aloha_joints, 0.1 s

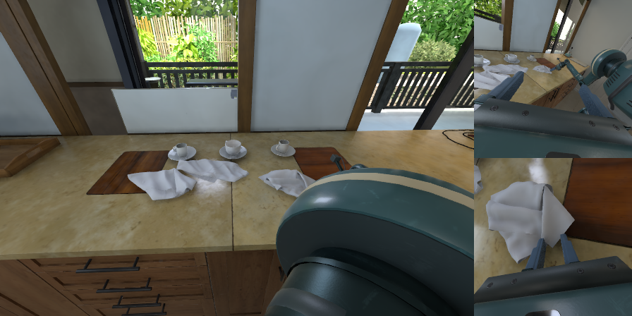R joints -23 27 69 93 -122 76 -33, 227 -676 17, 61 -18 -77, -37 -92 -8, 30. L joints 40 21 -10 99 -66 87 -39, 435 75 323, -18 -98 -7, -98 17 13, 110. Torso joints 480. Head -47 34. Camera 89 -64 527, 57 -61 -55, -73 -68 0
[0.689, 0.368, -0.174, 1.735, -1.153, 1.526, -0.676, 1.00, -0.404, 0.471, 1.201, 1.622, -2.124, 1.325, -0.579, 0.27, 0.480, -0.825, 0.587]

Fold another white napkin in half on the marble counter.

[0.689, 0.369, -0.173, 1.736, -1.152, 1.526, -0.675, 1.00, -0.414, 0.485, 1.210, 1.628, -2.100, 1.346, -0.590, 0.24, 0.480, -0.825, 0.587]
